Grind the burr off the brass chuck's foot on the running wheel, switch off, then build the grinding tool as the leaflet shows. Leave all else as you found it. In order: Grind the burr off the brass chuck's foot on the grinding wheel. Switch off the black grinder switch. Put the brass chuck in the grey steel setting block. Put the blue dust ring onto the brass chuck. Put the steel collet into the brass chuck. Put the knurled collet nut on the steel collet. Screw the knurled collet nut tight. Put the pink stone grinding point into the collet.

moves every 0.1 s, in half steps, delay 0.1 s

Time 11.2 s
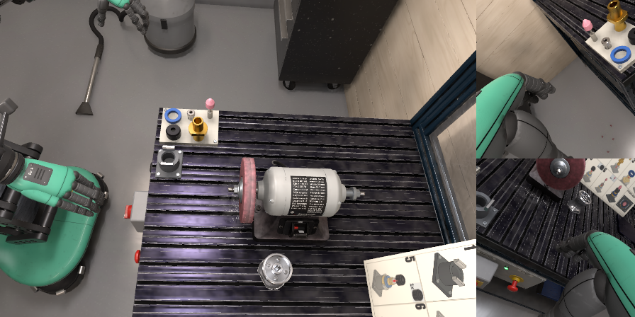C562 R424677322500600500599500488096t515488623i521606624m504606625r487607622l472604602e361661256 L432676447500600500401501512096t515512623i521394624m504394625r488393622l472396602e357681492

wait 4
B503499500
B508498499
B514496497
B520494496
R504502498 B526493496
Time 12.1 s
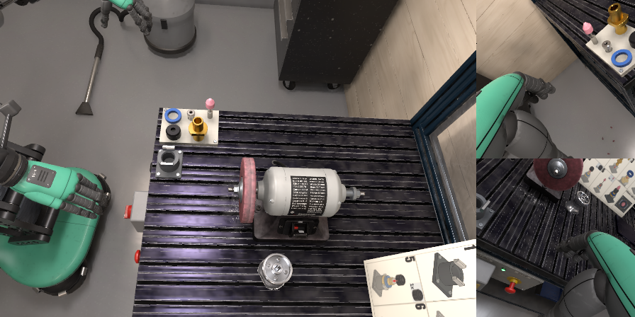C562 R427677320500600500599500487096t515488623i521606624m504606625r487607622l472604602e364661255 L436675445501600500401501512096t515512623i521394624m504394625r488393622l472396602e360681491

B531492495
L502500500 B534490494
B538489493
B541488493
B543488493
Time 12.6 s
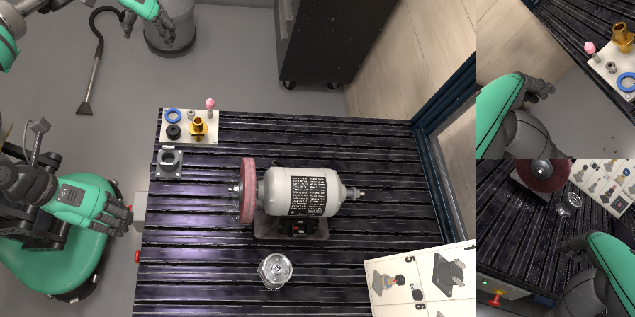C562 R442677311500600500599500485096t515488623i521606624m504606625r487607622l472604602e376661247 L453675435501600500401501514096t515512623i521394624m504394625r488393622l472396602e377681483

B544487493
B545488492
B544487492
B542488493
B539488493
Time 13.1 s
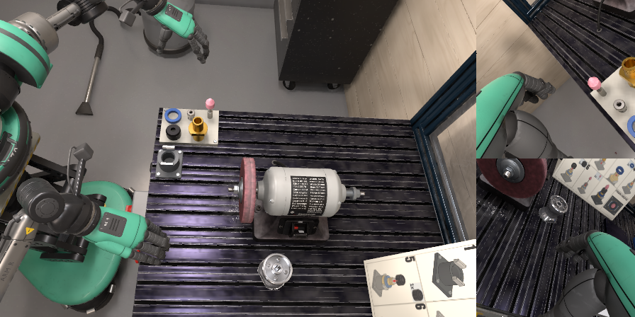C562 R462677299500600500598500483096t515488623i521606624m504606625r487607622l472604602e394661237 L476676422500600500401500517096t515512623i521394624m504394625r488393622l472396602e401681473

B537490494
B533491494
B528492495
B522493496
B517495498
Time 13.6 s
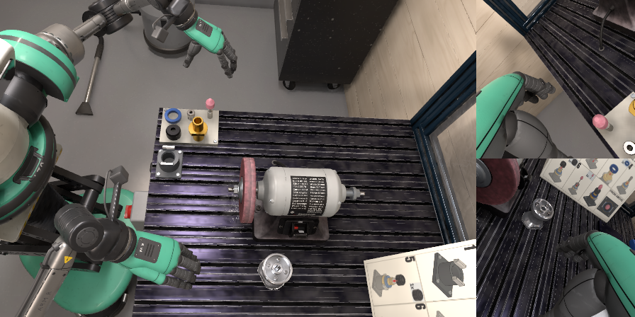C562 R477677289500600500598500481096t515488623i521606624m504606625r487607622l472604602e408661228 L493676412500600500402500519096t515512623i521394624m504394625r488393622l472396602e420681463

B511497498
hold
hold
hold
hold
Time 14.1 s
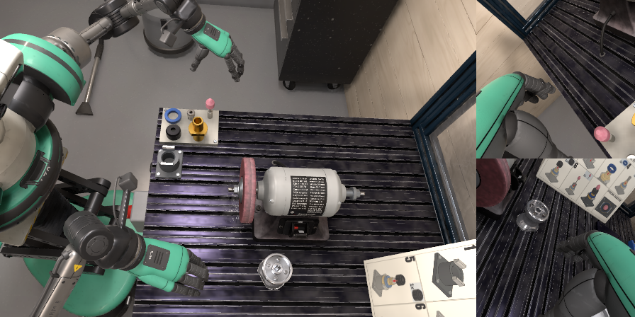C562 R480677287500600500598500480096t515488623i521606624m504606625r487607622l472604602e412661225 L497676410500600500402500519096t515512623i521394624m504394625r488393622l472396602e425681461

hold
hold
hold
hold
hold
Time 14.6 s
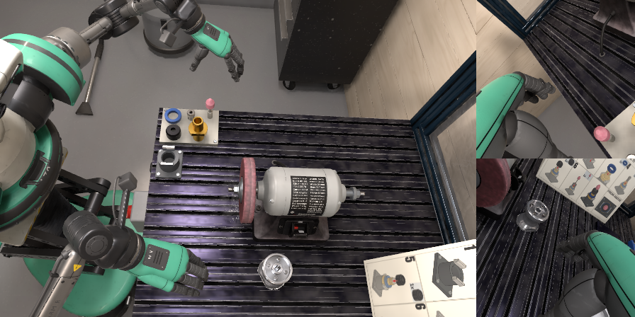C562 R480677287500600500598500480096t515488623i521606624m504606625r487607622l472604602e412661225 L497676410500600500402500519096t515512623i521394624m504394625r488393622l472396602e425681461

E504503
E523518
E552539
E577558
E583562
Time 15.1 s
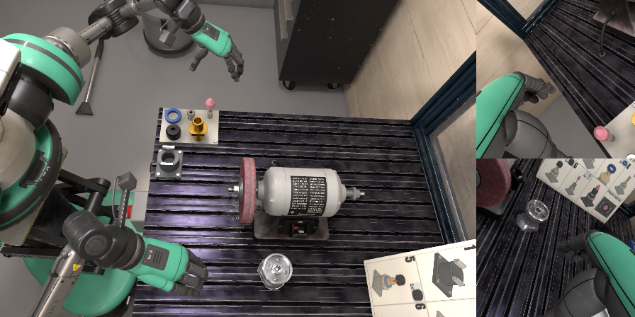C562 R480677287500600500598500480096t515488623i521606624m504606625r487607622l472604602e412661225 L497676410500600500402500519096t515512623i521394624m504394625r488393622l472396602e425681461

E564548
hold
hold
hold
hold
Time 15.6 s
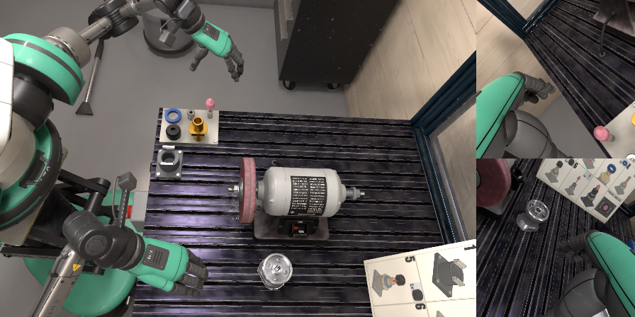C562 R480677287500600500598500480096t515488623i521606624m504606625r487607622l472604602e412661225 L497676410500600500402500519096t515512623i521394624m504394625r488393622l472396602e425681461

hold
hold
hold
hold
hold
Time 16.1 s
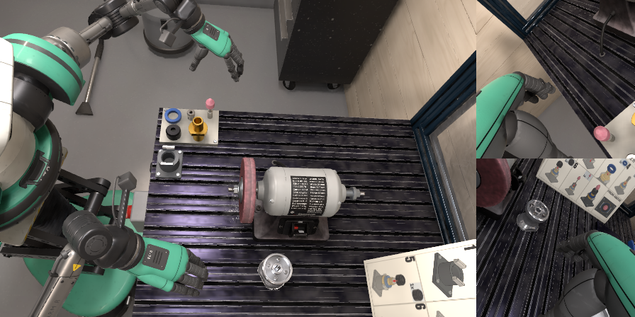C562 R480677287500600500598500480096t515488623i521606624m504606625r487607622l472604602e412661225 L497676410500600500402500519096t515512623i521394624m504394625r488393622l472396602e425681461

hold
hold
Li501500500r500507501l500501501
Li502500500m501500500r500533498l501518507
Lm502500500r501562474l505549500
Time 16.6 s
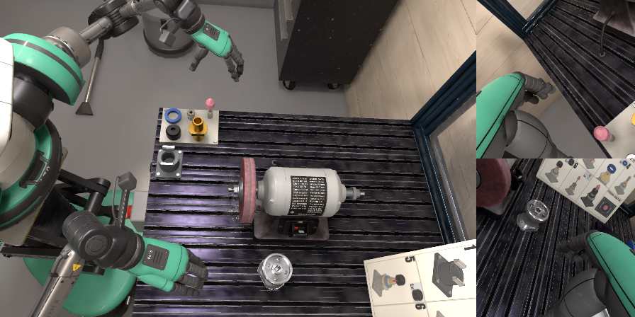C562 R480677287500600500598500480096t515488623i521606624m504606625r487607622l472604602e412661225 L497676410500600500402500519096t515512623i522394624m504394625r488397622l472397603e425681461

Li502500500r502556453l507563474
Lr501532449l505545454
Lr501508471l501518458
Lr501501488l500501479
Lr500500495l501500496
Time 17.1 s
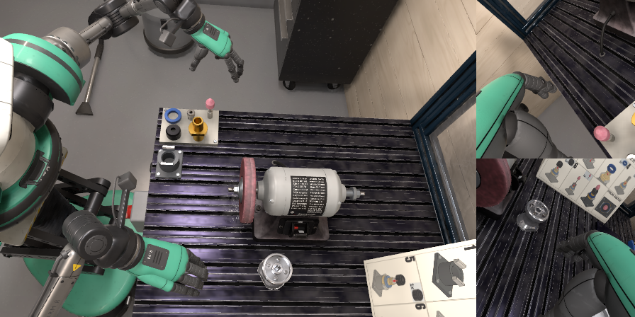C562 R480677287500600500598500480096t515488623i521606624m504606625r487607622l472604602e412661225 L497676410500600500402500519096t515512623i524395624m506394625r490460570l478461564e425681461

Ll501500497
Rt501500500i500501500 Ll501500498
Rt520512503i501507497m500504500r500501500
Rt550542495i502517492m500514497r499509497l499502499
Rt559572477i504532479m500534488r498516493l495508495
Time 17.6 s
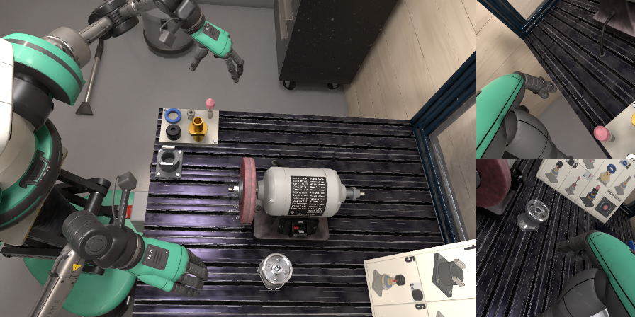C562 R480677287500600500598500480096t525493625i521608623m504608625r487607622l472604602e412661225 L497676410500600500402500519096t515512623i524395624m506394625r490460566l479461560e425681461

Rt536590458i505530478m500534485r496530483l491514489
Rt496580455m501529482l490515486
Rt479550470r497520484
Rt483520489i500504495m500508493l496506493
Rt493502500i496491508m499493506r499503497l498502497
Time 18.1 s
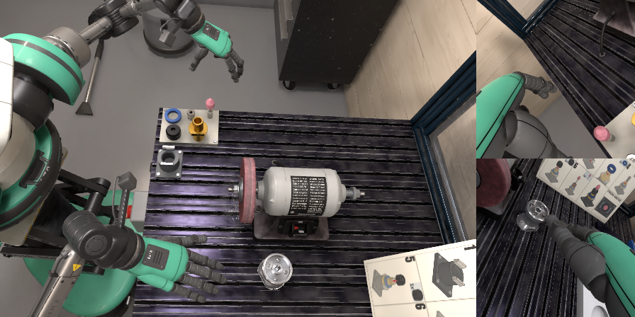C562 R480677287500600500598500480029t562599577i526637604m505650606r483641602l462619590e412661225 L497676410500600500402500519096t515512623i524395624m506394625r490460566l479461560e425681461

Rt496486509i491462522m499454521r501473517l500491507
Rt488472513i491430523m500408505r504422514l506454517
Rt477459508i495428513m502406467r507402477l514425494
Rt469457496i499446500m503439449r506427450l515432465
Rt476469493i501474496m502480462r504471456l518465457
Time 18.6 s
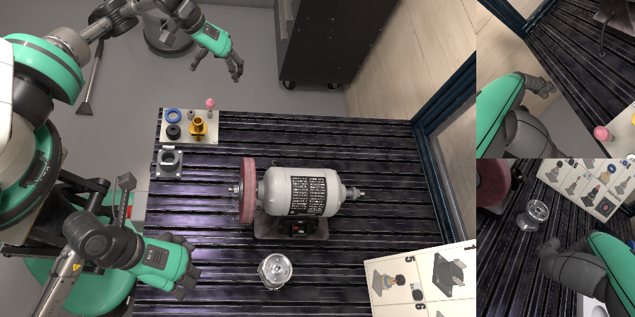C562 R480677287500600500598500480000t542570589i516566629m505552600r488552602l463554599e412661225 L497676410500600500402500519096t515512623i524395624m506394625r490460566l479461560e425681461

Rt486484494l507495472
Rt493493498i501496499r500500494l501499492
Rt498498498i500498499m500500499r500500495l500500496
Rt498498499i500497499
Rl500500498
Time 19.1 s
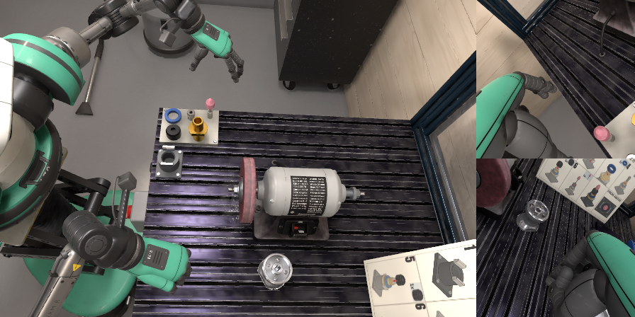C562 R480677287500600500598500480000t522545581i517548625m506544575r490540567l478539561e412661225 L497676410500600500402500519096t515512623i524395624m506394625r490460566l479461560e425681461

Ri500501500
Ri500501500
hold
hold
hold
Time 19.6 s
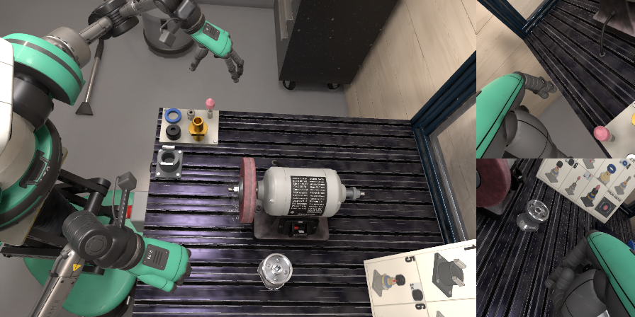C562 R480677287500600500598500480000t521544580i518546624m506544575r490540566l478539560e412661225 L497676410500600500402500519096t515512623i524395624m506394625r490460566l479461560e425681461

Ri500502501
hold
hold
hold
hold
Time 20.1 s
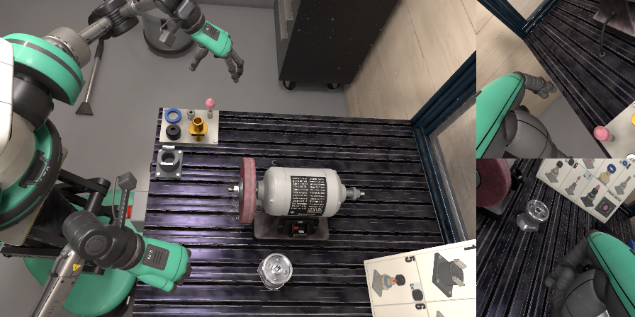C562 R480677287500600500598500480000t521544580i518548624m506544575r490540566l478539560e412661225 L497676410500600500402500519096t515512623i524395624m506394625r490460566l479461560e425681461

hold
hold
hold
hold
hold
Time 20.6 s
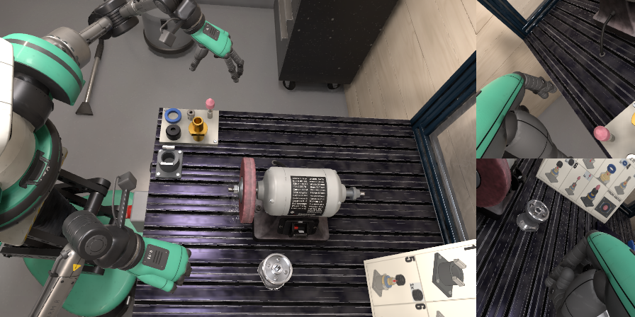C562 R480677287500600500598500480000t521544580i518548625m506544575r490540566l478539560e412661225 L497676410500600500402500519096t515512623i524395624m506394625r490460566l479461560e425681461

hold
hold
hold
hold
hold
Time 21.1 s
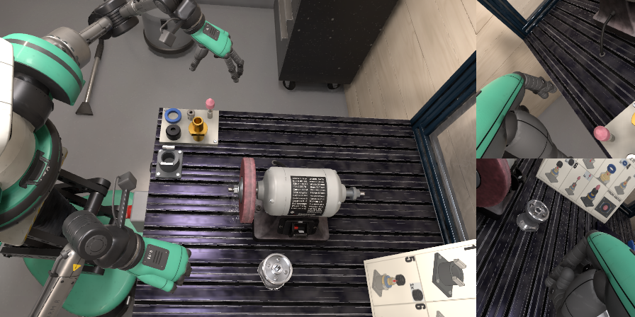C562 R480677287500600500598500480000t521544580i518548625m506544575r490540566l478539560e412661225 L497676410500600500402500519096t515512623i524395624m506394625r490460566l479461560e425681461

hold
hold
hold
hold
hold
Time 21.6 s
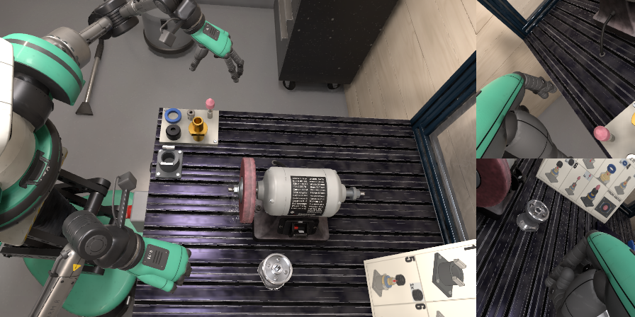C562 R480677287500600500598500480000t521544580i518548625m506544575r490540566l478539560e412661225 L497676410500600500402500519096t515512623i524395624m506394625r490460566l479461560e425681461

hold
R508496502503494495500 L497502495500508500500t500499500i500503501m500501500
R518494504505486489500 L494506490500518500500t500494501i500510501m500507500
R529494507508478481500 L491510484500530500500t500488501i500515501m500512500
R535494510509472478500 L490514479500536500500t500486501i500512500m500512500
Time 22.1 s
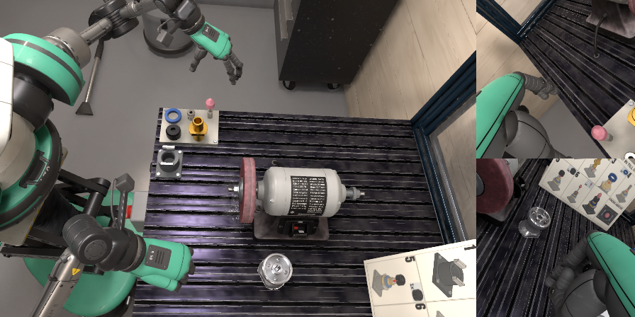C562 R482676287505600502599496486000t521544580i518548625m506544575r490540566l478539560e411661224 L496676409500600500404501527094t515509624i524402626m506398625r490460566l479461560e425682461

R539492511512470476500 L491514477500538500500t500487500i500510500m500512500
R541492509512470476500 L491516477500540500500t500488500i500511500m500512500
R541492509512470476500 L491514477500540500500t500487500i500512500m500512500
R543492510510470474500 L491516477500540502500t500488500i500510500m500512500
R545490510512470474500 L491514477500538502500t500493500i500501500m500502500
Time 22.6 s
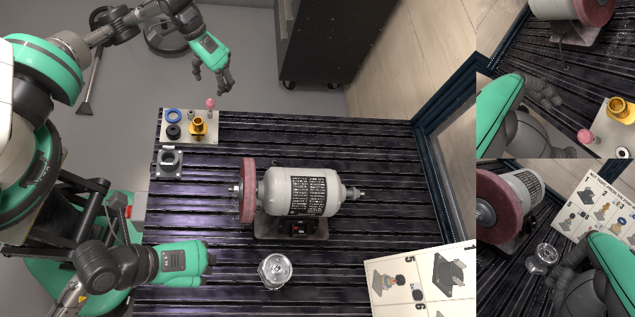C562 R493674290522596514597476511000t521544580i518548625m506544575r490540566l478539560e407666222 L494680403501600500418500558055t515488624i524420626m506417625r490460566l479461560e426687459

R547490511512470474500 L491514477498538500500t501480497i499508499m500509498r500500498l500499498
R547490511512470476500 L489514477498540500500t500499500i500501500m500503500r500500501l500499500
R549492511512470476500 L488516479500540500500t501491499i500508499m500508499r500500499l500500499
R553492512512470474500e514518509 L490514479500540500500t499508501i500498500m500499501r500500501l500500501
R555492513512470474500e518520512 L491514477500538500500i500498500
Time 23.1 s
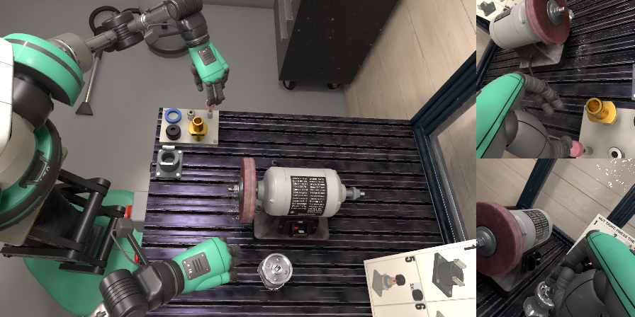C562 R505672294536588530584455532000t521544580i518548625m506544575r490540566l478539560e406672222 L491684398500600500443500582035t516476624i524427625m506426625r490460565l479461559e428691456

R557490513512470474500e527524518 L489514477500540502500
R558490513512470474500 L489516477500540502500
R558492513512472476500 L491516477500540500500
R557492513509474478500 L491516477500538500500e517502490
R545492510506480483500 L490514479500536500500e513492495
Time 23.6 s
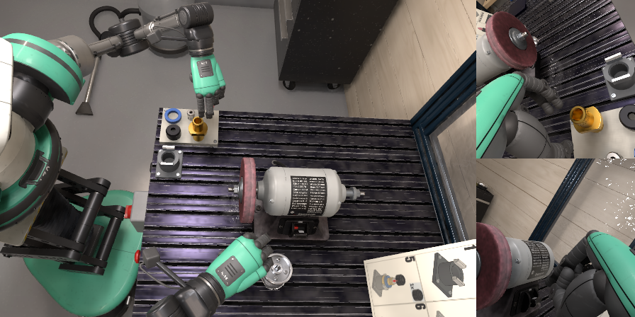C562 R520669298543576549562436545000t521544580i518548625m506544575r490540566l478539560e414678227 L489688392500600500474500597043t515482624i523424625m506424625r490460566l478461560e433693453

R531494507505486487500 L490512481500534500500e513494495
R514496503504492493500 L491508486500528500500e512500491
L494506488500520502500
hold
hold
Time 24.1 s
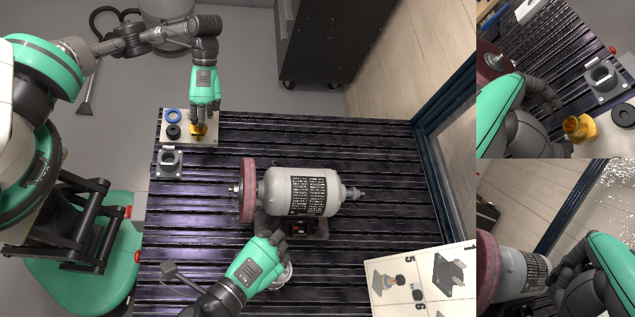C562 R526668299544571555553430549000t521544580i518548625m506544575r490540566l478539560e421683234 L487691388500600500498500600043t515482624i523424625m506424625r490460566l478461560e436693450

L498500502
hold
R500498500
hold
hold
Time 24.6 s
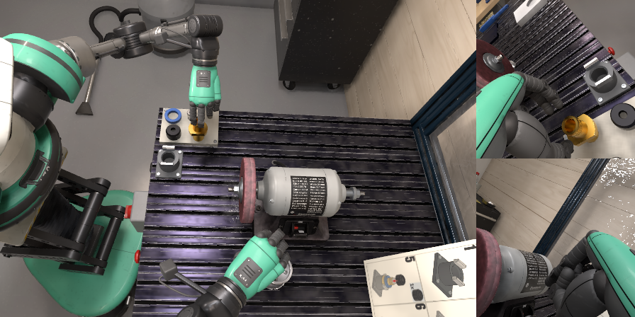C562 R526668299544571555553430548000t521544580i518548625m506544575r490540566l478539560e421683234 L487691388499600500498500600043t515482624i523424625m506424625r490460566l478461560e436693450

hold
hold
hold
hold
hold
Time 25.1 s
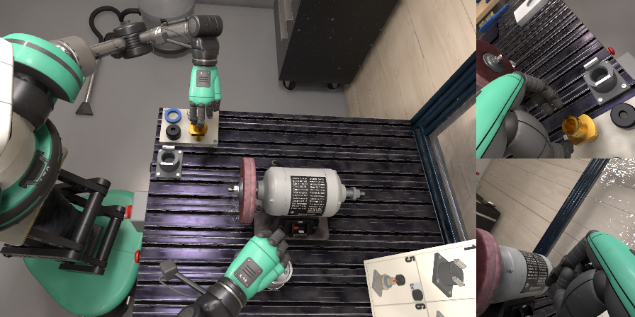C562 R526668299544571555553430549000t521544580i518548625m506544575r490540566l478539560e421683234 L487691388499600500498500600043t515482624i523424625m506424625r490460566l478461560e436693450

hold
hold
hold
hold
hold
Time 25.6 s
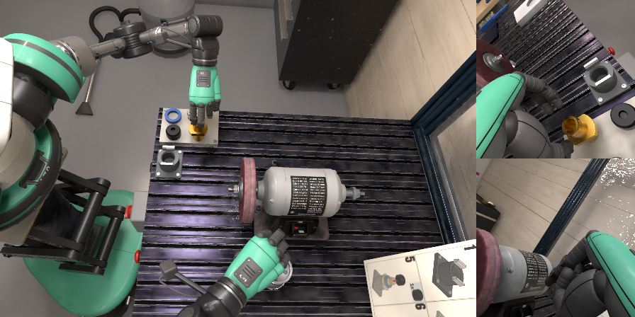C562 R526668299544571555553430549000t521544580i518548625m506544575r490540566l478539560e421683234 L487691388499600500498500600043t515482624i523424625m506424625r490460566l478461560e436693450

hold
hold
hold
hold
hold
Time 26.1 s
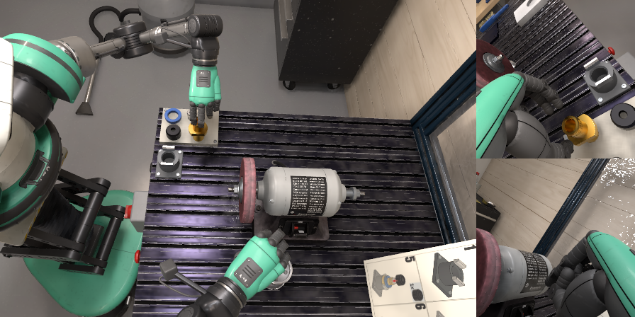C562 R526668299544571555553430549000t521544580i518548625m506544575r490540566l478539560e421683234 L487691388499600500498500600043t515482624i523424625m506424625r490460566l478461560e436693450

hold
hold
hold
hold
hold
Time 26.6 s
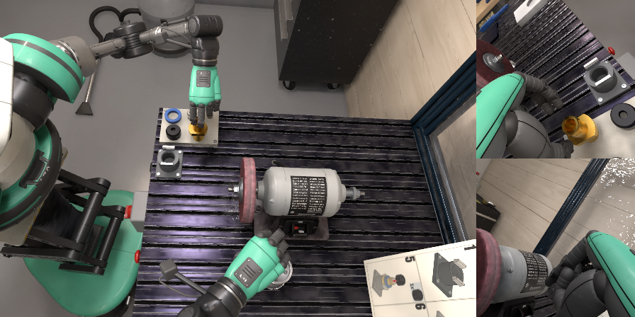C562 R526668299544571555553430549000t521544580i518548625m506544575r490540566l478539560e421683234 L487691388499600500498500600043t515482624i523424625m506424625r490460566l478461560e436693450

hold
hold
hold
hold
hold
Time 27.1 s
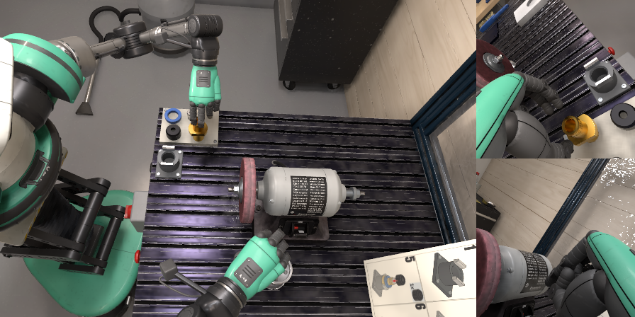C562 R526668299544571555553430549000t521544580i518548625m506544575r490540566l478539560e421683234 L487691388499600500498500600043t515482624i523424625m506424625r490460566l478461560e436693450

hold
hold
hold
hold
hold
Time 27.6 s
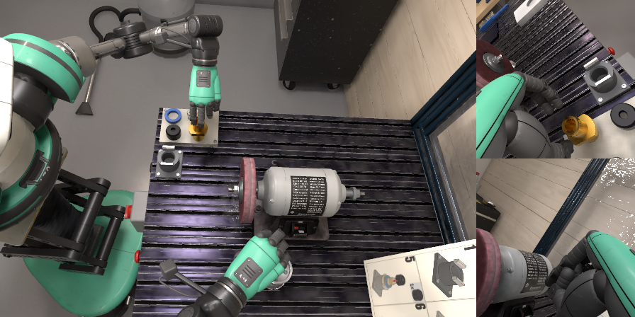C562 R526668299544571555553430549000t521544580i518548625m506544575r490540566l478539560e421683234 L487691388499600500498500600043t515482624i523424625m506424625r490460566l478461560e436693450

hold
hold
hold
hold
hold
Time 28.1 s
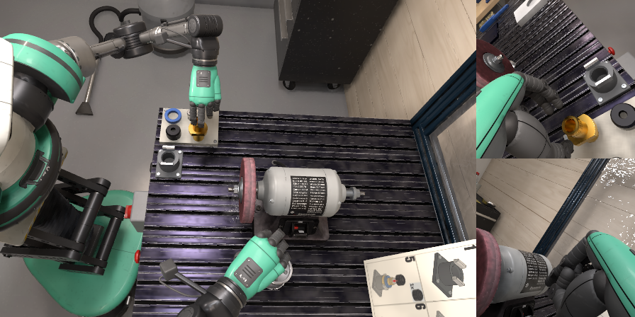C562 R526668299544571555553430549000t521544580i518548625m506544575r490540566l478539560e421683234 L487691388499600500498500600043t515482624i523424625m506424625r490460566l478461560e436693450

hold
hold
hold
hold
hold
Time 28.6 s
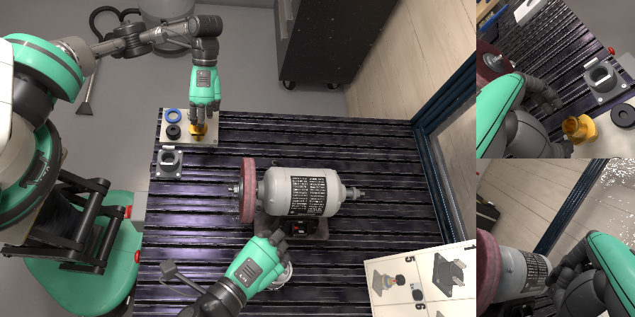C562 R526668299544571555553430549000t521544580i518548625m506544575r490540566l478539560e421683234 L487691388499600500498500600043t515482624i523424625m506424625r490460566l478461560e436693450

hold
hold
hold
hold
hold
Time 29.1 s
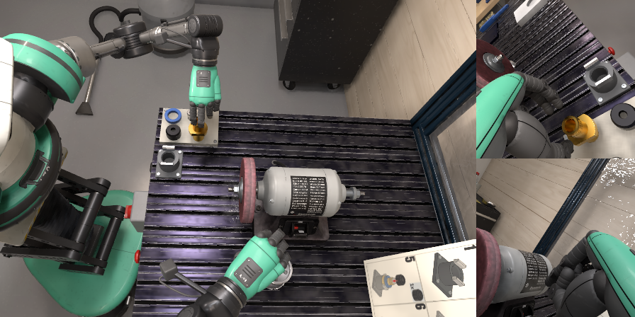C562 R526668299544571555553430549000t521544580i518548625m506544575r490540566l478539560e421683234 L487691388499600500498500600043t515482624i523424625m506424625r490460566l478461560e436693450

hold
hold
hold
hold
hold
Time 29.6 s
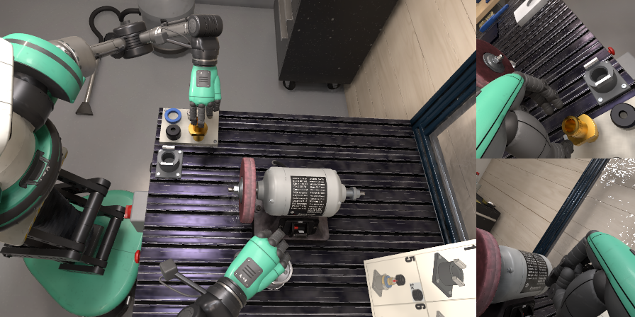C562 R526668299544571555553430549000t521544580i518548625m506544575r490540566l478539560e421683234 L487691388499600500498500600043t515482624i523424625m506424625r490460566l478461560e436693450

hold
hold
hold
hold
hold
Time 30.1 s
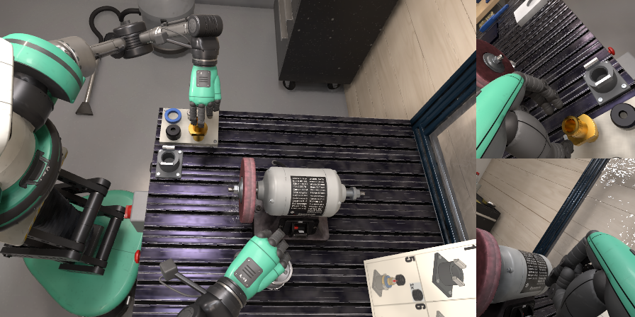C562 R526668299544571555553430549000t521544580i518548625m506544575r490540566l478539560e421683234 L487691388499600500498500600043t515482624i523424625m506424625r490460566l478461560e436693450

hold
hold
hold
hold
hold
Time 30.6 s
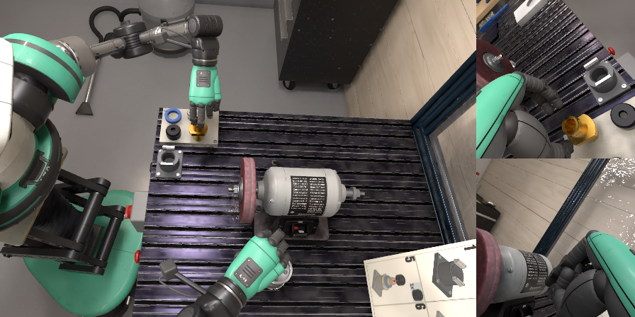C562 R526668299544571555553430549000t521544580i518548625m506544575r490540566l478539560e421683234 L487691388499600500498500600043t515482624i523424625m506424625r490460566l478461560e436693450

hold
hold
hold
hold
hold
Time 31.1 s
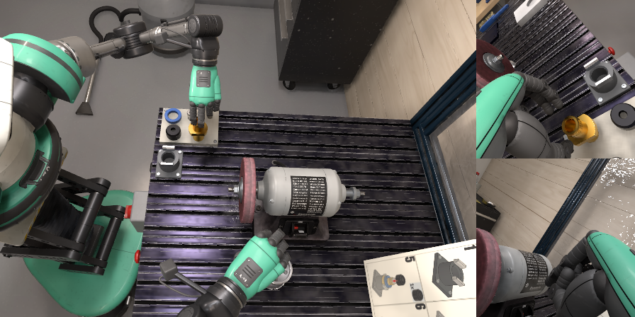C562 R526668299544571555553430549000t521544580i518548625m506544575r490540566l478539560e421683234 L487691388499600500498500600043t515482624i523424625m506424625r490460566l478461560e436693450

hold
hold
hold
hold
L499516498
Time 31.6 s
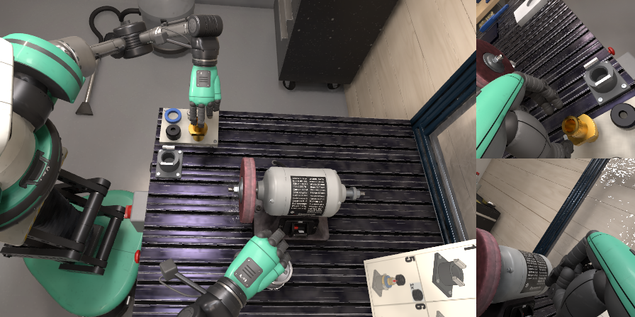C562 R526668299544571555553430549000t521544580i518548625m506544575r490540566l478539560e421683234 L487691388499600500498500600043t515482624i523424625m506424625r490460566l478461560e436693450

L499534496
L499548496
L499548498
L498544500
L498534500
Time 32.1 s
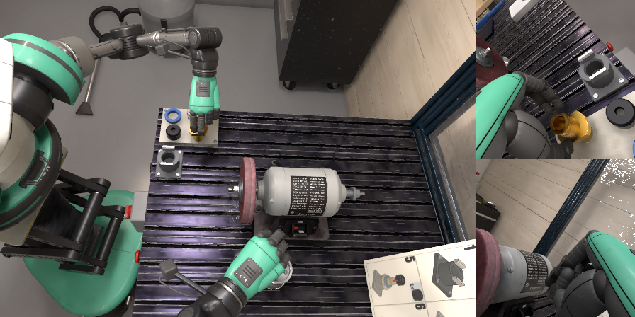C562 R526668299544571555553430549000t521544580i518548625m506544575r490540566l478539560e421683234 L487700387499600500498500600043t515482624i523424625m506424625r490460566l478461560e433696451

L500520500
hold
hold
hold
hold
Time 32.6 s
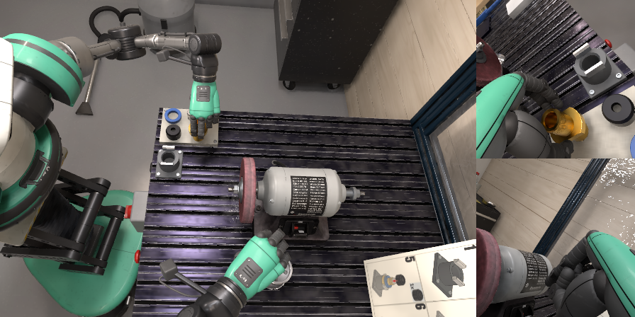C562 R526668299544571555553430549000t521544580i518548625m506544575r490540566l478539560e421683234 L487704387499600500498500600043t515482624i523424625m506424625r490460566l478461560e431697452

hold
Lt500499500
Lt500494500i500506500m500506500
Lt500488500i500511500m500512500
Lt500488500i500512500m500512500
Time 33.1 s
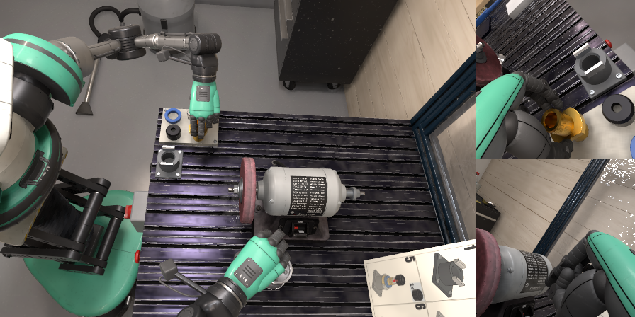C562 R526668299544571555553430549000t521544580i518548625m506544575r490540566l478539560e421683234 L487704387499600500498500600038t515479624i524427625m506426625r490460566l478461560e431697452

Lt500496500i500505500m500505500
Lt501494498i499503499m500502498r500500499l501500499
Lt502483494i499508497m500506496r500500497l501500497
Lt503475491i498512496m500511495
Lm500510496r500500497
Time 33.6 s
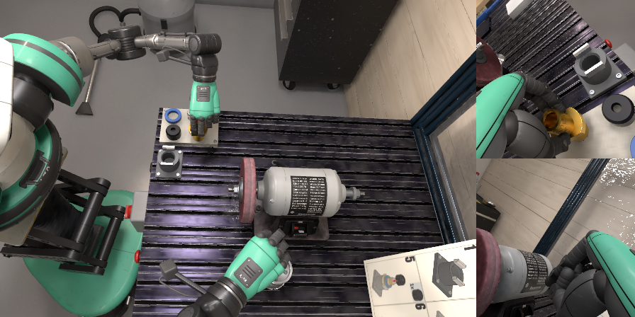C562 R526668299544571555553430549000t521544580i518548625m506544575r490540566l478539560e421683234 L487704387499600500498500600023t515472624i524433625m506434624r490460564l479461558e431697452

Lt503477492i498513496m500511496r500500497l501500498
Ll501500498
L500484500t503477492r500500497l500500498
L500460500r500499497l500500498
L505430495499500498500
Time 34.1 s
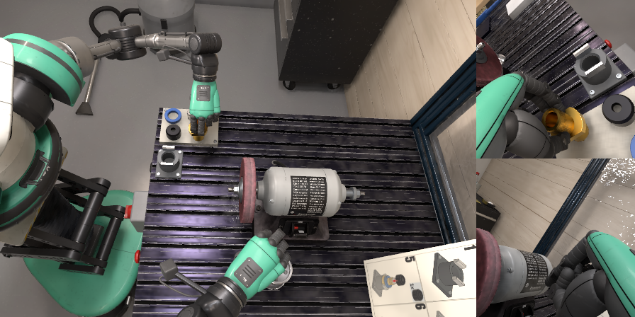C562 R526668299544571555553430549000t521544580i518548625m506544575r490540566l478539560e421683234 L487702387499600500498500600022t515471624i524433625m506435624r490460560l479460555e431697452

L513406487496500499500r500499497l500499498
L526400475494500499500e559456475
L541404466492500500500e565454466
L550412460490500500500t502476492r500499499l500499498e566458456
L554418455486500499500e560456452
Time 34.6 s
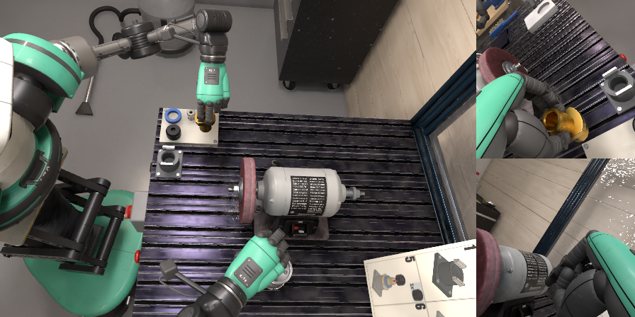C562 R526668299544571555553430549000t521544580i518548625m506544575r490540566l478539560e421683234 L493681382500600496498504600022t515471624i524433625m506435624r490459557l478460552e443689446

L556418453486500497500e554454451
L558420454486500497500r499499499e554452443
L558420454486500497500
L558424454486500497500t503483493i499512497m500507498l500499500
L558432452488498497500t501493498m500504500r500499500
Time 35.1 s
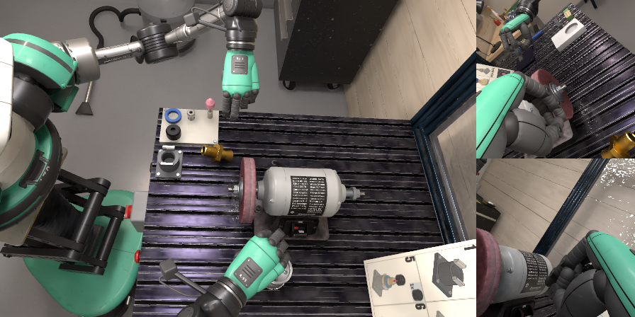C562 R526668299544571555553430549000t521544580i518548625m506544575r490540566l478539560e421683234 L507661370500599484499516599000t516452618i522443622m506444621r490457556l478459551e458677432

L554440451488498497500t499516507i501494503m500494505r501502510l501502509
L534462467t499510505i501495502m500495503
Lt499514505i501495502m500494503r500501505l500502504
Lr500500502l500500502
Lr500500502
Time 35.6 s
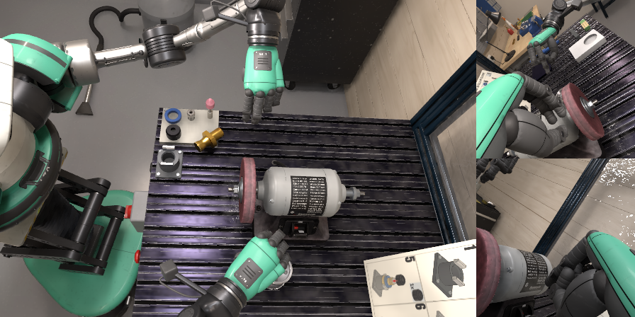C562 R526668299544571555553430548000t521544580i518548625m506544575r490540566l478539560e421683234 L516650362501598478499522598010t515464624i524439625m506440625r490459564l478461558e464667419

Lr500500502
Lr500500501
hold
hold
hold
